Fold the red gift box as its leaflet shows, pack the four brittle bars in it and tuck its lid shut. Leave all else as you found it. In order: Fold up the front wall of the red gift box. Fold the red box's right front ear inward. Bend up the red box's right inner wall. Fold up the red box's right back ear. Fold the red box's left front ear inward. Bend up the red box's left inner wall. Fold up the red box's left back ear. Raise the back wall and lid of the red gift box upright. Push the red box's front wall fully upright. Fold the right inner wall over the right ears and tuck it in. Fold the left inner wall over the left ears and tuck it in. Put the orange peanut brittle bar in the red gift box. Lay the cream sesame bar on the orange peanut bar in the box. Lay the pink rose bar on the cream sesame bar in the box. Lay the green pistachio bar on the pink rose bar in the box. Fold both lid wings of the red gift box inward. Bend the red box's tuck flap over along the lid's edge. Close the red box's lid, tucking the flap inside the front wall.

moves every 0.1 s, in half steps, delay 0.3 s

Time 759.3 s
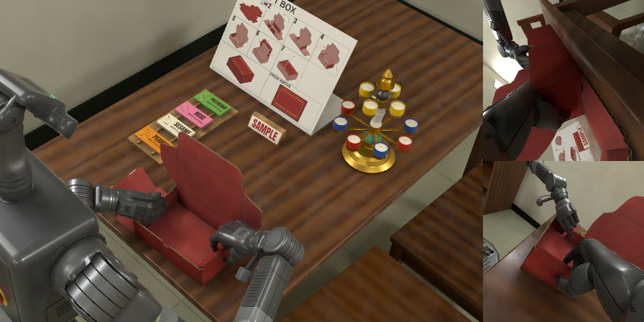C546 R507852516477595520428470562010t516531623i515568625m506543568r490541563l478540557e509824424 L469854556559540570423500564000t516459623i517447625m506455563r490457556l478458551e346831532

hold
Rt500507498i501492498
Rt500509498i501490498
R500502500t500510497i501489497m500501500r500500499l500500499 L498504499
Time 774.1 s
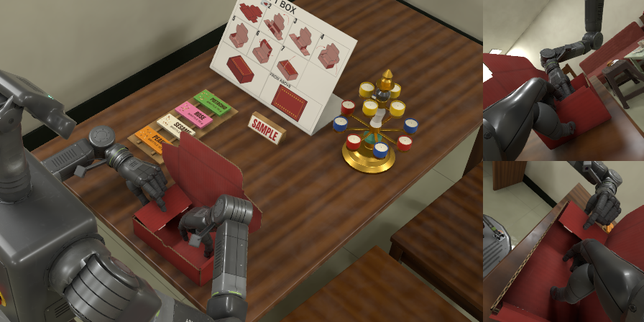C546 R491860529502600499426502567038t516510624i515583626m507544574r490541566l478539560e507824440 L466851550551575457445567550028t516483624i515424625m506455570r490459564l479460558e372836539

L502510501516500520500i501506499
L501510503515500520500t500494499i500507499
L501510503513500519500t500495499
L501510503513500519500i500506499
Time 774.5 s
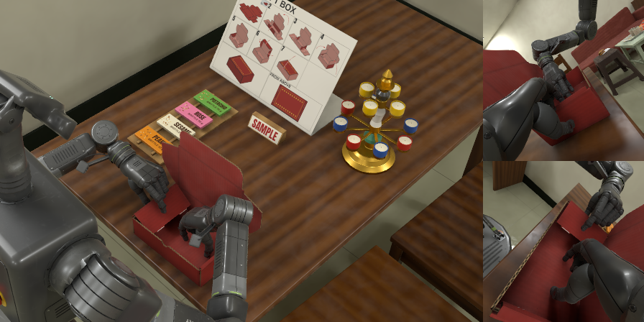C546 R491860529502600499426502567038t516510624i515583626m507544574r490541566l478539560e507824440 L466852550541584465437554557022t515478624i515427625m506456568r490460563l479461557e371835543

Ri500514499 L501510503513500517500i501506499
L501510503511500516500t500497500i501506499
L501510503510500514500t500497500
L501510503507500511500t500497500
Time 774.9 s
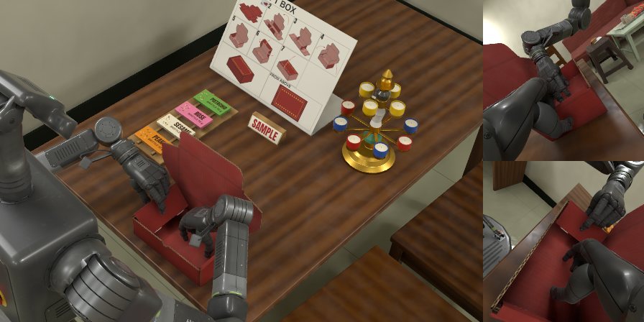C546 R491860529502600499426502567038t516510624i515584626m507544574r490541566l478539560e507824440 L465852551530592474432540561015t516473623i515430625m507457567r490460563l479461557e371833546

L499510502506500508500t500497500
Ri499514498 L499512502504500508500i500505500
L501510503502500507500i500505499
L501510503502500507500t500496499i500507499
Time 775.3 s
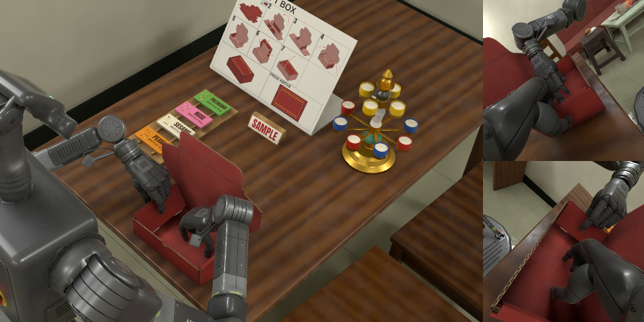C546 R491860529502600499426502567038t516510624i515584626m507544574r490541566l478539560e507824440 L465852551523595481429530564011t516470623i516432625m507457567r490460563l479461557e372832549

L502510501503500505500t500494499i501508499m500499503r500500499l500500499
L502510501503500505500t500494498i501508498
Ri500513500 L502510501503500505500t500492498i501509498
Lt501490497i501509497m500500503r500499499
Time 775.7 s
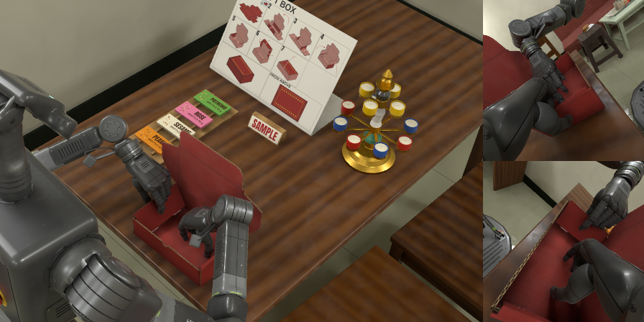C546 R491861529502600499426502567039t516510624i515584625m507544574r490541566l478539560e507824440 L465852551520597483428526565009t516469623i516434625m507457566r490460563l479461557e372831550

Lt501490497i501510497l501499499
Lt501489497i502511497r500499499
Lt501488497i502512497m499500502r500500499
Lt501486496i502513496r500500499l500500499
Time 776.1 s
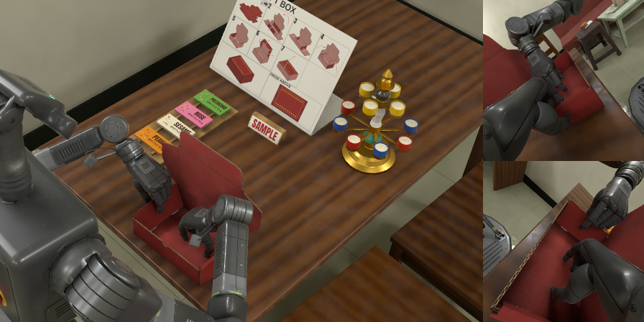C546 R491861529502600499426502567038t516510624i515584625m507544574r490541566l478539560e507824440 L465853551518597486428523565006t516467623i516437624m507456566r490459562l478460556e372831550

Lt501485495i501514495r500500499
Ri500513500 Lt501483495i501515495r500500499
L499508504493500496500t501483494i502516494m500499501r500499498l500500499
L496508507479500480500t502481494i503517494m500499500l500499498
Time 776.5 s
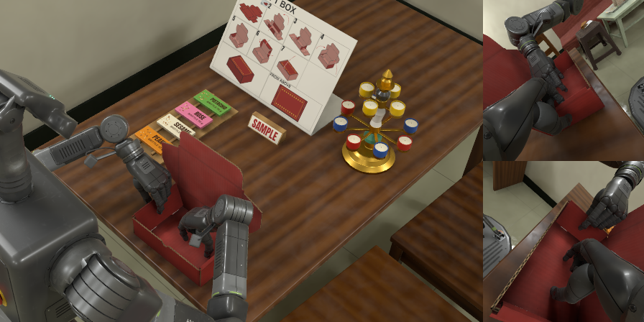C546 R491861529502600499426502567038t516510624i515584625m507544574r490541566l478539560e507824440 L465853551518597486428523565005t516467623i516438625m506456565r490459561l479460555e372831550

L493510508470500469500m500499499r500499498
L493512508469500467500t502484495i503514495m500500498r499499498l500499498
L496516507473500472500t501487495i502514495r499499498
L499522504482500484500t501489496r500499498
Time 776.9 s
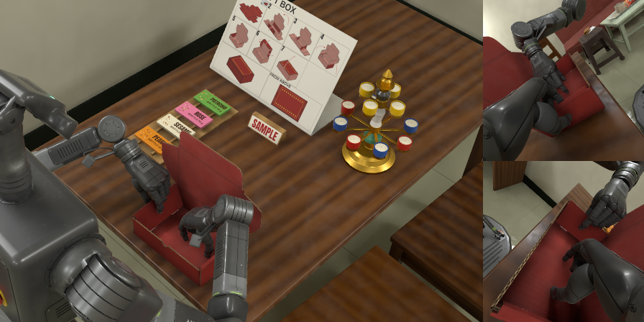C546 R491860529502600499426502567038t516510624i515584626m507544574r490541566l478539560e507824440 L465852551526594478430533563005t515466623i516438624m506455565r490458559l478459553e371831549

L502526501490500492500t501491497i501514495l500500499
L502532501i502513496m500501499r500500499
Ri500513499 L502534501502500507500t501491498
L503534499506500513500i502513496
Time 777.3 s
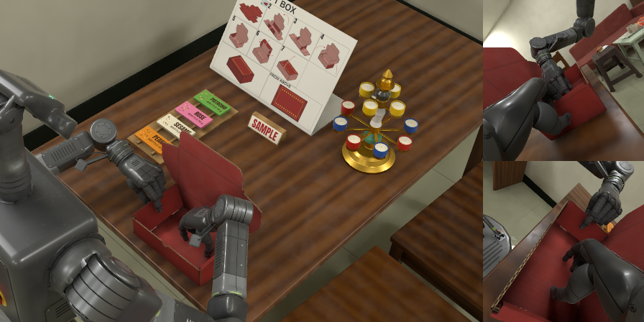C546 R491860529502600499426502567038t516510624i515584626m507544574r490541566l478539560e507824440 L464853552540585466437553557005t516465622i516436625m506454564r490457557l478458552e369834544

L504532499510500516500i501513496
L505534497509500518500t500492498
L505534497509500518500t500493498i501512496
Ri501513499 L503534497507498517500
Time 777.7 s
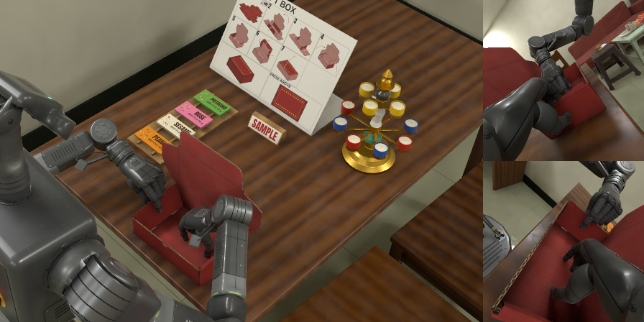C546 R491860529502600500426502567038t515510624i515583626m507544574r490541566l478539560e507824440 L464853552538587469436550559005t516464622i516436625m506453563r490457556l478458551e369833544

L503536499508498515500
L503536499510500516500
L503538499509500518500
L503540497510500520500
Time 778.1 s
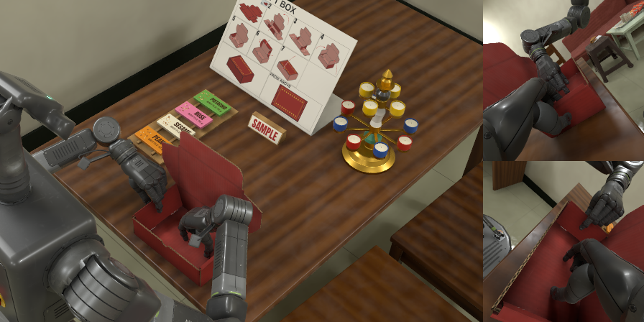C546 R491860529502600500426502567038t515510624i515583625m507544574r490541566l478539560e507824440 L464853552532592475432540562004t516465622i515437625m506454561r490457556l478458551e370832547

L503542497510500520500
L503544499510500520500
L503544499507500517500i501505499
L500540500504500514500
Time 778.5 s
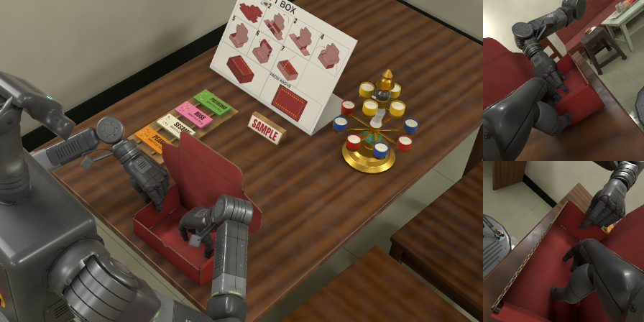C546 R491860529502600500426502567038t515510624i515584625m507544574r490541566l478539560e507824440 L465853552524596483429529564002t516465622i516441624m506454560r490457556l478458551e371831549

L500536500
hold
L500532500
L499524502494500504500
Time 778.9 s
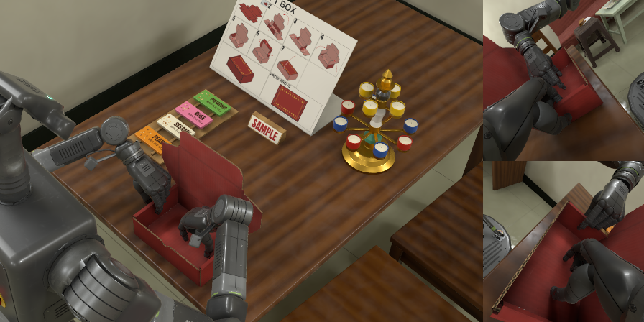C546 R491860529502600500426502567038t515510624i515584625m507544574r490541566l478539560e507824440 L465854552517598489428520566001t516465622i517444623m506454560r490457556l478458551e372830551

L499518502493500502500
L499510502
L500508500496500501500e499506489
L500508500t501491498i501505498
hold
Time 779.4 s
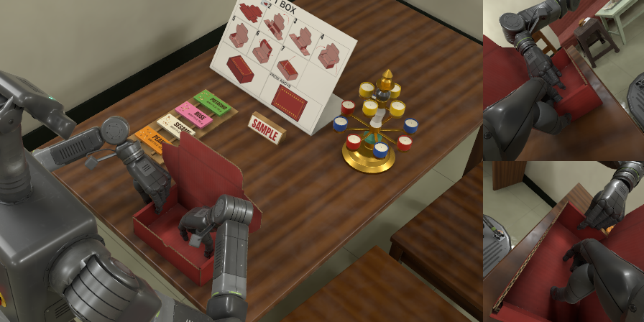C546 R491860529502600499426502567038t515510624i515584625m507544574r490541566l478539560e507824440 L465854552517598487428521566001t516465622i517444623m506454560r490457556l478458551e372830551

hold
hold
L502502501t500496499i500503499m500500501
Ri499512499 L502494501t500501500i500501500m500500501
L503486499i500499500m500500499
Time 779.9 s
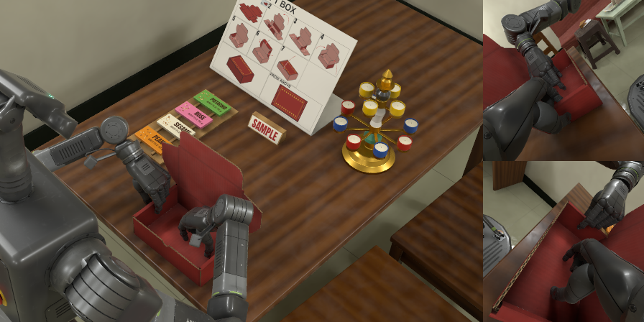C546 R491860529502600499426502567038t515510624i516584625m507544574r490541566l478539560e507824440 L464854552518597487428522566000t515464623i517443623m506455562r490457556l478458551e372831550

L503476499501500504500t500501500i500498500m500500499
L502464501506500508500t500501500i500497500
L502454501510498514500t500501499i500497500
L505442497515500518500t500510500i499490501m500500503r500502503l501502502
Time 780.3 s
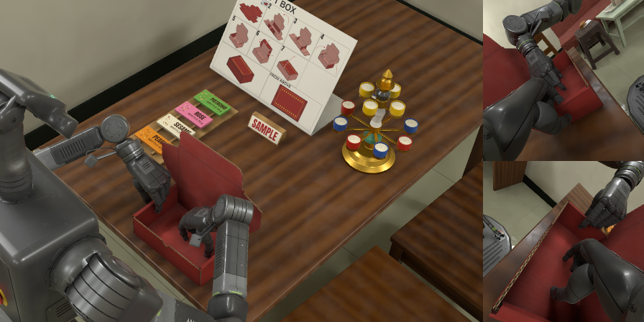C546 R491861529502600499426502567038t515510624i515584625m507544574r490541566l478539560e507824440 L465853551517598486428522566003t515467623i517443624m506455562r490457556l478458551e372831550

L508442496516500520500t500514501i499486502m500502507r500503504l501503503
L506460500512500515500i499488501m500501507r500502506l501502505
Li499493501m500500506
Lm500500506l501500503
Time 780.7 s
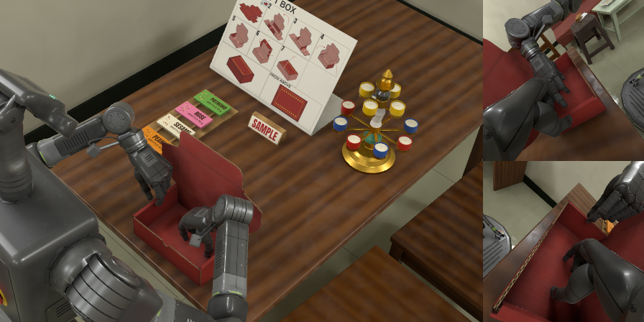C546 R491861529502600499426502567038t515510624i515584625m507544574r490541566l478539560e507824440 L465841551506600496426507567016t515475623i516432625m506456564r490459558l478460553e379826557

Ri499512500 L499500502i500498500m500500505r500500502l500500502
Li500499500r500500502l500500502
R491510509504500489500 L484498511500484500500t500504500i500496500m500500502r500500502l500500502
R476490528525500477500 L455494534501458503500t500508500i500492500r500500502
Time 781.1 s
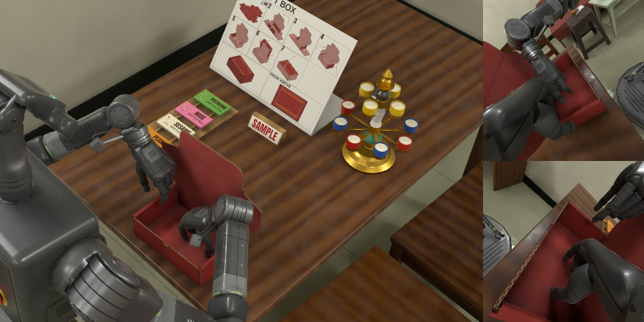C546 R491861529502600499426502567038t515510624i515584625m507544574r490541566l478539560e507824440 L465839551503600498426503567026t515482624i515425626m506456572r490460563l479461557e380825559

R473476537544500464500 L429492550501434503500r500500502e408508478
R485472533552500456500i500498500 L418488555501426503500
R501480522553500454500i501490500 L424492553501424503500l500500501
R511490516553500454500i501489500 L433494556503424505500
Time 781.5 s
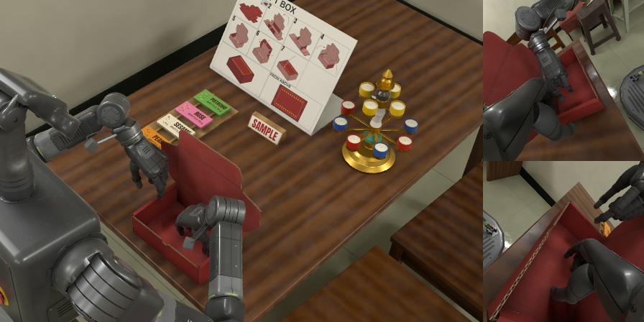C546 R489860533510599510426501567044t516510624i514594625m507544574r490541566l478539560e506825439 L460839555502600499415502552034t515487624i515419626m506456574r490460565l479461559e375826558

R518494516554500452500 L444502560501424504500e447506463
R518498516552500452500 L455508567501424503500e467512460
R519498519543500459500 L465516573500424500500
R527498526525500477500 L474520578502424501500
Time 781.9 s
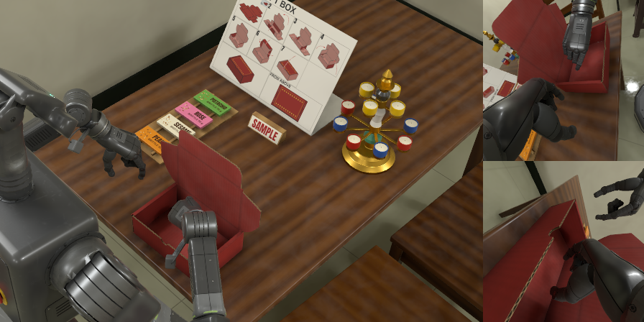C546 R490855539539582543426500567039t516510624i515585625m507544574r490541566l478539560e502829430 L445837566500600500400500503038t515490624i515417625m506456574r490460566l478461560e357826552

R541498541511502491500 L481524576499424502500
R556498554503506499500 L487524570499424502500
R564500561500510500500e508494559 L505528573499438502500
R563498563500512500500 L533534585502464501500
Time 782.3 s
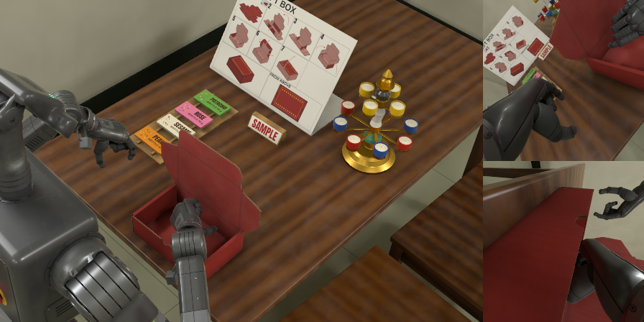C546 R496854545555558560426500567038t516510624i515584625m507544574r490541566l478539560e497832425 L437841583500600500415500447038t515490624i515417625m506456574r490460566l478461560e354830544

R554500554500510500500 L541530575502486501500
R540500539500506500500 L526516542
R522498518 L511504512
R501492498
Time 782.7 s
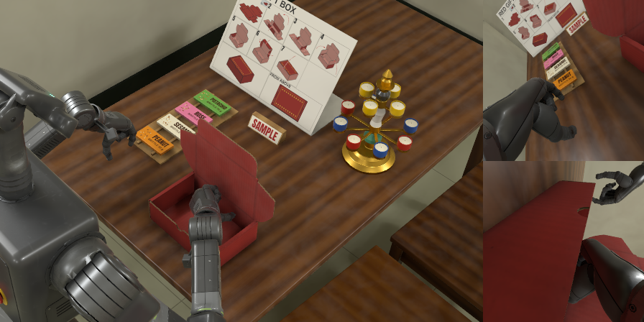C546 R507854556559558557430500572038t516510624i515584625m507544574r490541566l478539560e499831434 L440846596500600500434500425038t515490624i515417625m506456574r490460566l478461560e361832544

R485464482493502508500
R471418467477502526500
R480398451469504542500
R504420432468512553500
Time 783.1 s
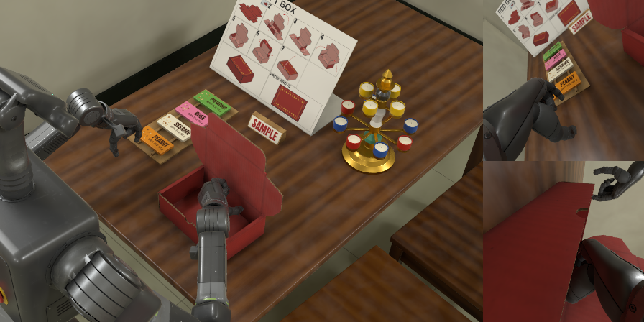C546 R510853559559558556432500573038t516510624i515584625m507544574r490541566l478539560e500830439 L442847600500600500434500425038t515490624i515417625m506456574r490460566l478461560e365832546

R535460413472522560500
R559480399476530566500
R569492394480532567500e521490435
R571496395480534567500
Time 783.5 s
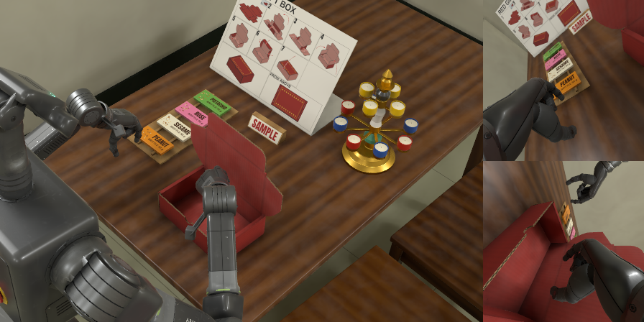C546 R508839548542582540437495577038t516510624i515584625m507544574r490541566l478539560e507825440 L442847600500600500434500425038t515490624i515417625m506456574r490460566l478461560e365832546

R562502409481536563500
R557506422485544558500
R549512436491552552500
R544516443493558546500
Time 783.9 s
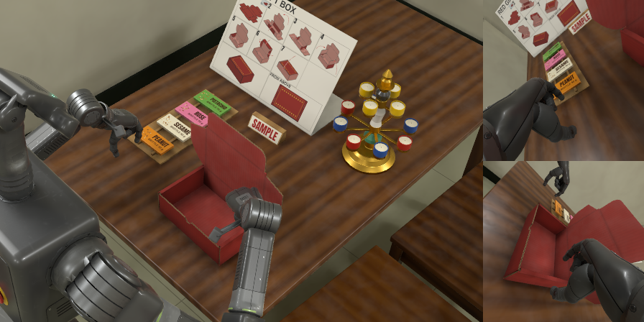C546 R519837528508597521460483590038t516510624i515584625m507544574r490541566l478539560e512822428 L442847600500600500434500425038t515490624i515417625m506456574r490460566l478461560e365832546

R540518450494560542500
R537520453494562542500
R535522457496562543500
R535524457496562543500e461520466
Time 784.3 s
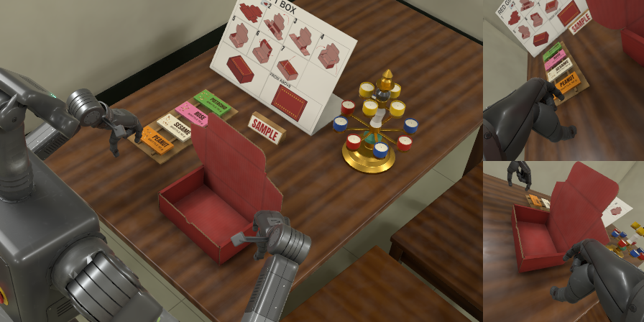C546 R528840515480596518501482598038t516510624i515584625m507544574r490541566l478539560e510823417 L442847600500600500434500425038t515490624i515417625m506456574r490460566l478461560e365832546

R533522458494562542500
R531522458494562542500
R523516468496548532500
R514510484498526518500
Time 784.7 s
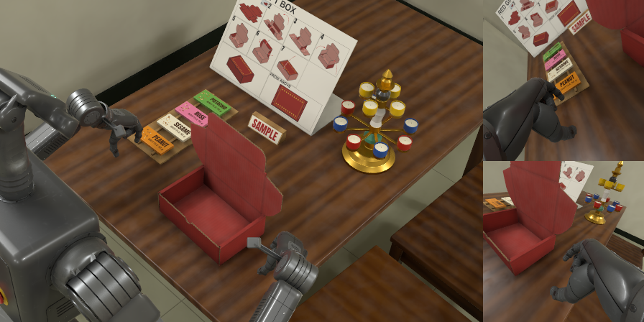C546 R535844507462588528546491588038t516510624i515584625m507544574r490541566l478539560e504826409 L442847600500600500434500425038t515490624i515417625m506456574r490460566l478461560e365832546

hold
R500500500
hold
B501500500
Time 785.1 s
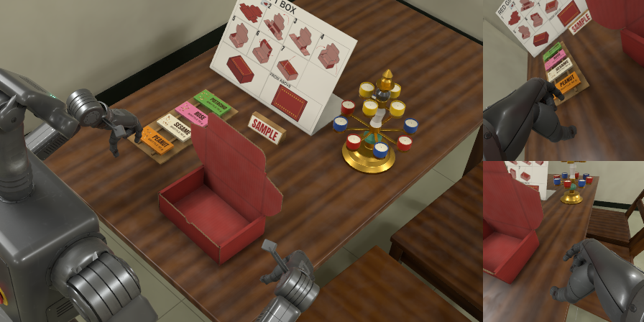C546 R538847502454580538569505573038t516510624i515584625m507544574r490541566l478539560e498828405 L442847600500600500434500425038t515490624i515417625m506456574r490460566l478461560e365832546

B509503498
B524507495
B539511492
B547512491
B546512492
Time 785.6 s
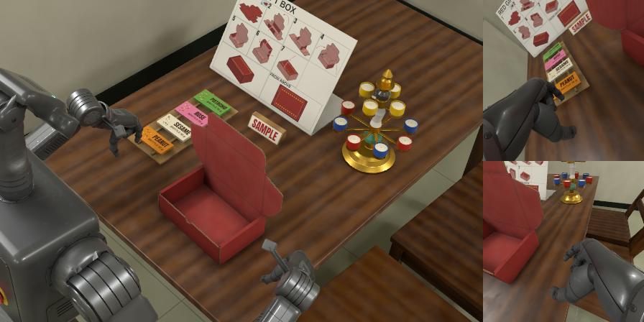C546 R539847502455580538569504573038t516510624i515584625m507544574r490541566l478539560e499828406 L443847600500600501434501425038t515490624i515417625m506456574r490460566l478461560e365832547

B536510494
B519506496
hold
hold
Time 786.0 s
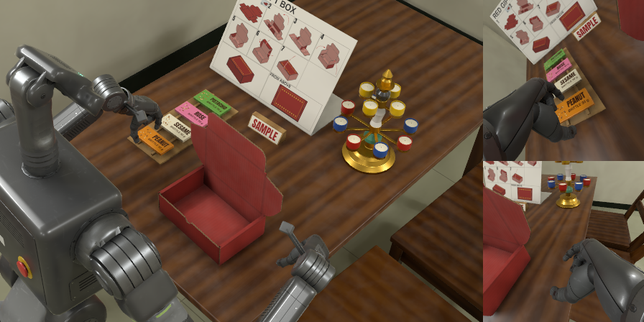C546 R550847516455581539570505571038t516510624i515584625m507544574r490541566l478539560e507828420 L456848616500600500432500426038t515490624i515417625m506456574r490460566l478461560e377832564

hold
hold
hold
hold
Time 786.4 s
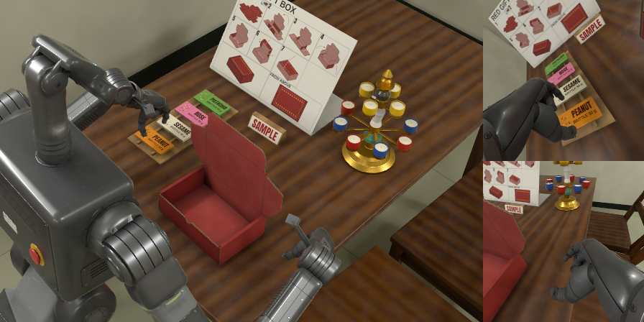C546 R551846517456581539571504571038t516510624i515584625m507544574r490541566l478539560e509828423 L458847618500600501432501427038t515490624i515417625m506456574r490460566l478461560e379832568

hold
hold
L496524494
L494550492500502500500
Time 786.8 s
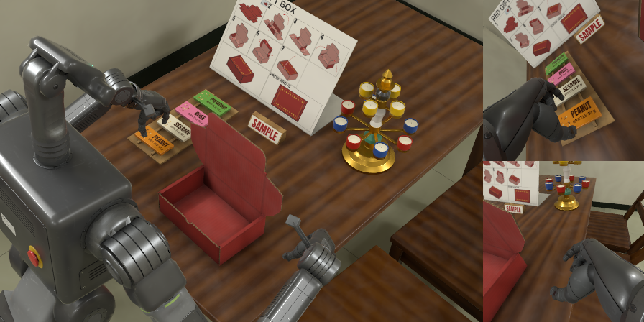C546 R552847518456581539571505571038t516510624i515584625m507544574r490541566l478539560e509828423 L459847619500600500432500427038t515490624i515417625m506456574r490460566l478461560e380832568

L494560492
L497546497
L500526500
hold
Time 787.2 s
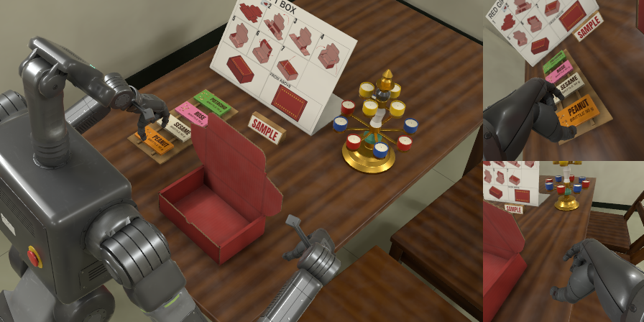C546 R552847518456581539571504571038t516510624i515584625m507544574r490541566l478539560e509828423 L458853618500600500431500427038t515490624i515417625m506456574r490460566l478461560e377833565

hold
hold
hold
hold
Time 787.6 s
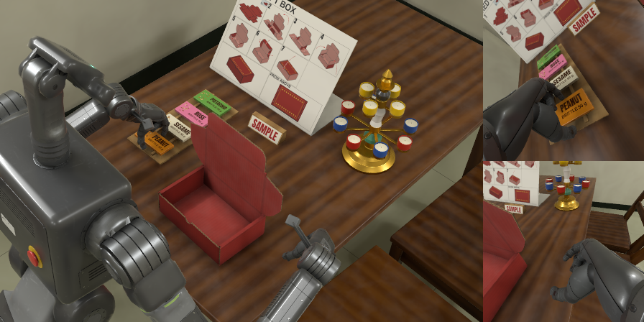C546 R552847518456581539571504571038t516510624i515584625m507544574r490541566l478539560e509828423 L458858618500600500431500428038t515490624i515417625m506456574r490460566l478461560e377834563

hold
L498498499
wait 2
L500498500
hold
Lt500494500i500505500
hold
Li500505500
Lt500496500i500505500
Li500501500
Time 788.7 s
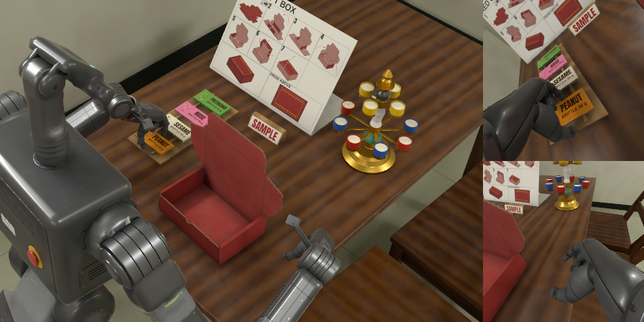C546 R552847518456581539571504571038t516510624i515584625m507544574r490541566l478539560e509828423 L458858618500600500431500428037t515489624i515418625m506456574r490460566l478461560e377834563

Lt500499500i500503500
Lt501494499i501507499m500500498r500500498l501499498
Lt501490499i501512499m500500497r500500497
L499480497t501489499m500500497l501499497
L496448494t501488498i501512498m500500497r500500497
L499424477497502503500t501487498m500500497r500500497l500500498
L505422447491502508500m500500497r500500497l500500498
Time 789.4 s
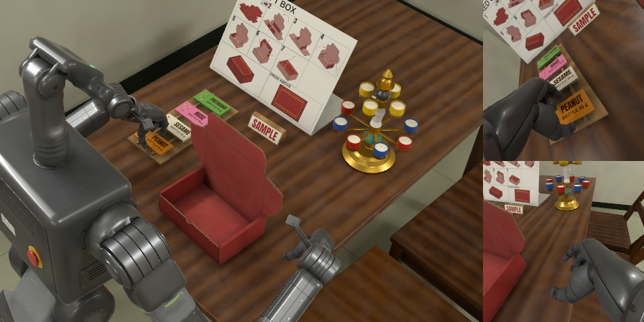C546 R552847518456581539571504571038t516510624i515584625m507544574r490541566l478539560e509828423 L458858618500600500431500428029t515484624i515423625m506456573r490460565l479460558e377834563

L516434415487504513500m500500497r500500497l500500498
L523446392484506516500
L533456380482506517500m500500497r500499497l500499498
L543466377482506517500
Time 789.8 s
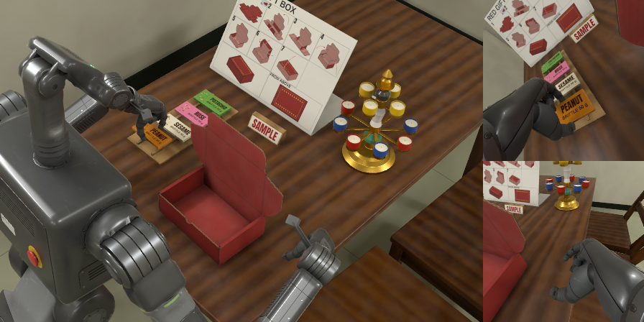C546 R552847518456581539571504571038t516510624i515584625m507544574r490541566l478539560e509828423 L458846613498600498431497428029t515484624i515424625m506456569r490460561l479460556e379832567

L561476381487504513500m500500497r500499498l500499498
L575486388497502503500e584502488
L588492394504502495500m500499498r500499498l500499498e577500483
L593498398507502492500e574494487
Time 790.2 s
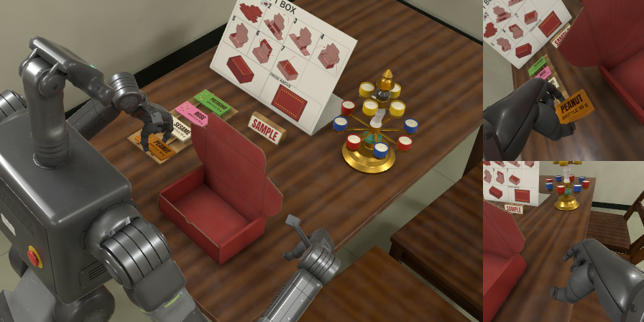C546 R552847518456581539571504571038t516510624i515584625m507544574r490541566l478539560e509828423 L463837591487598488429482432029t515483624i515424625m506456565r490459558l478459553e392833568

L593506404508500490500e567486501
L585520415510500489500e551478519
L578534425511500485500e538476525
L571548431514500484500e530484510
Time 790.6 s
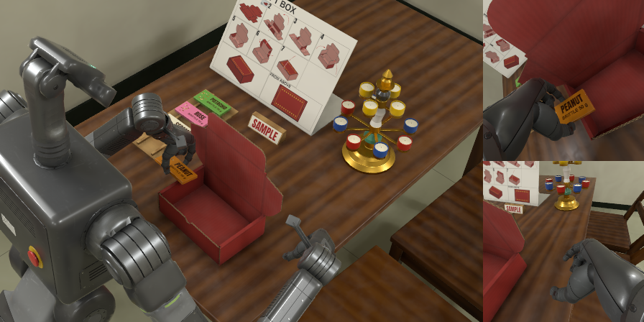C546 R552847518456581539571504571038t516510624i515584625m507544574r490541566l478539560e509828423 L480836569487599489428483432029t515483624i515424625m506455563r490458556l478458551e408833565

L554546446511500485500e519496494
L528526472
hold
hold
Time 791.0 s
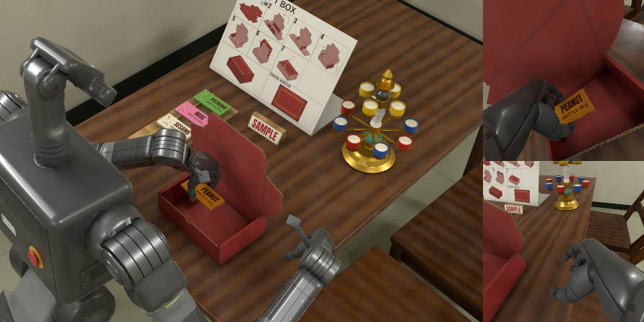C546 R552847518456581539571504571038t516510624i515584625m507544574r490541566l478539560e509828423 L496842554496600498427495431029t515483624i515424625m506455563r490458556l478458551e417829568

hold
hold
hold
L498530499
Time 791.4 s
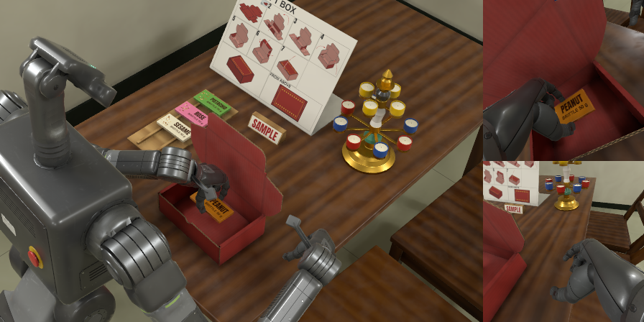C546 R552847518456581539571504571038t516510624i515584625m507544574r490541566l478539560e509828423 L500845550500600500427500431029t515483624i515424625m506455563r490458556l478458551e418829567

L498558499
L497568501
L497552501
L497538501
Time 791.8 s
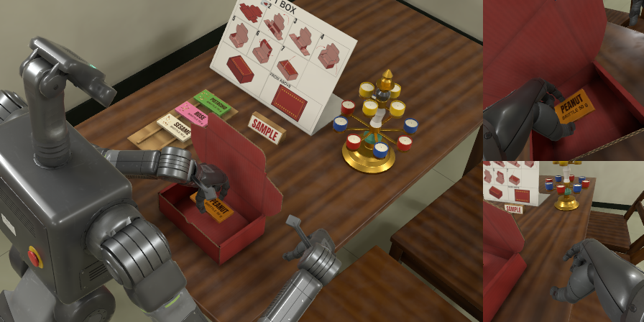C546 R552847518456581539571504571038t516510624i515584625m507544574r490541566l478539560e509828423 L500847550500600500427500431029t515483624i515424625m506455563r490458556l478458551e418830566

L498530499
L500516500
hold
L499498502
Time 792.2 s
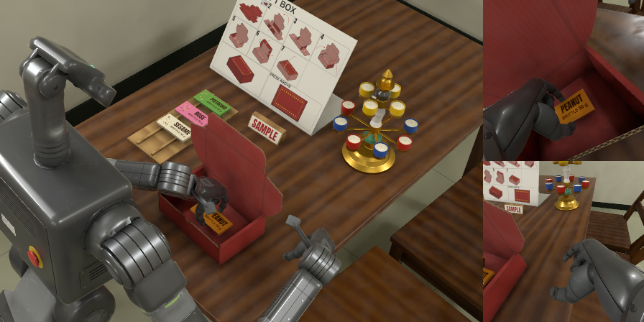C546 R552847518456581539571504571038t516510624i515584625m507544574r490541566l478539560e509828423 L500858550499600500427500431029t515483624i515424625m506455563r490458556l478458551e413832565

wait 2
Lt500494499i500506499
Lt500499500i500501500
Lt500501500i500499500
Lt500502500i500498500
Lt500502500i500498500
Lt500503500i500498500
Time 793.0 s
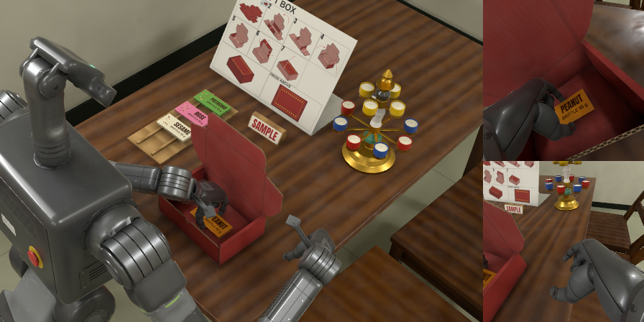C546 R552847518456581539571504571038t516510624i515584625m507544574r490541566l478539560e509828423 L500860550500600500427500431031t515484624i515423625m506455563r490458556l478458551e412833564

Lt500504500i500496500m500501504r500500503l500501503
Lm500502507r500501503
Lm500502508r500502507l501502506
Li500499500m500500506r500501505l500501503
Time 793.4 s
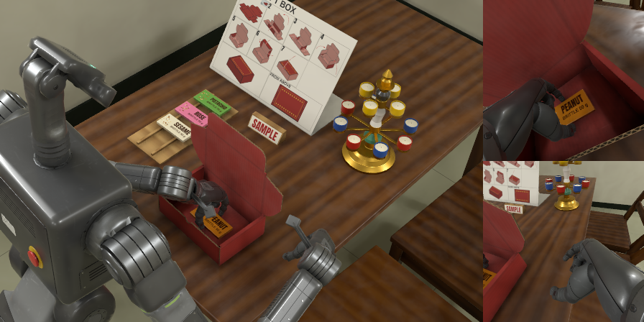C546 R552847518456581539571504571038t516510624i515584625m507544574r490541566l478539560e509828423 L500860550500600500427500431034t515487624i515420625m506455563r490458556l478458551e412833564

L497472501m500499504l500500503
L497424503m500499503r500500502l500500502e526486517
L487388513497500501500r500500502
L472386528494500506500r500500502
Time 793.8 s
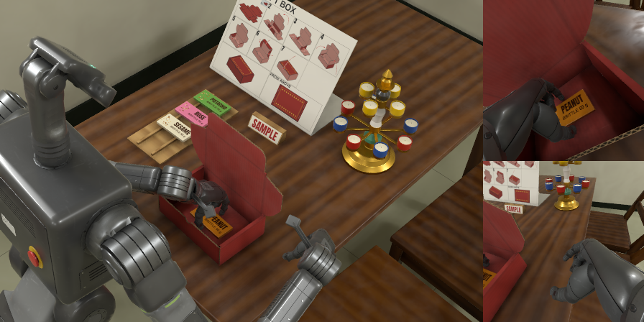C546 R552847518456581539571504571038t516510624i515584625m507544574r490541566l478539560e509828423 L500860550499600500427500431038t515490624i515417625m506457572r490460563l478460556e412833564

L445412551487500513500r500500502l501500501
L420446577484500518500
L403474594484500518500
L400490599489500515500l500501501e406482555
